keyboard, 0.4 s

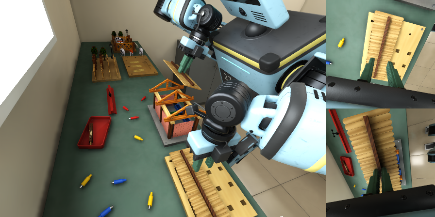R 100 267 612, -35 93 -11, 88 37 30, 7. L 133 368 232, -1 100 0, 95 1 33, 30. Base. Camera 1281, 4 62 79, 100 -7 0

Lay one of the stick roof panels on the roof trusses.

R> d25 f29 s64 k3 j7 x7 L> s1
